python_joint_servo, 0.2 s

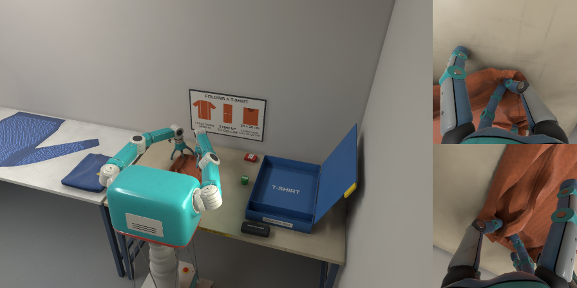R joints 89 1 -38 23 51 -90 -55, 621 -25 35, 9 2 -100, 1 100 2, 21, tips 0 -15 124, 96 0 108, 0 19 123, -94 0 111. L joints 90 24 -79 42 -84 77 64, 633 117 17, 6 -11 -99, 88 48 0, 0, tips 0 6 125, 78 0 120, 0 -6 123, -75 0 122. Torso joints 341. Base. Camera -1098 -682 1456, 78 25 -58, 30 -95 -1
right.servo_j([1.559, 0.017, -0.666, 0.409, 0.883, -1.573, -0.967])
right.gripper.move(0.021)
right.move_thumb(0.000, -0.015, 0.124)
right.move_index(0.096, 0.000, 0.108)
right.move_middle(0.000, 0.019, 0.123)
right.move_ring(-0.094, 0.000, 0.111)
left.servo_j([1.563, 0.416, -1.373, 0.733, -1.466, 1.351, 1.111])
left.gripper.move(0.000)
left.move_thumb(0.000, 0.006, 0.125)
left.move_index(0.078, 0.000, 0.120)
left.move_middle(0.000, -0.006, 0.123)
left.move_ring(-0.075, 0.000, 0.122)
torso.move(0.341)
base.move(0.000, 0.000, 0.000)

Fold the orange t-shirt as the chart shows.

right.servo_j([1.562, 0.015, -0.666, 0.401, 0.883, -1.570, -0.971])
right.gripper.move(0.011)
right.move_thumb(0.000, -0.009, 0.124)
right.move_index(0.095, 0.000, 0.109)
right.move_middle(0.000, 0.014, 0.123)
right.move_ring(-0.097, 0.000, 0.108)
left.servo_j([1.560, 0.415, -1.372, 0.734, -1.465, 1.347, 1.109])
left.move_thumb(0.000, -0.025, 0.098)
left.move_index(0.075, 0.000, 0.122)
left.move_middle(0.000, 0.031, 0.087)
left.move_ring(-0.076, 0.000, 0.122)
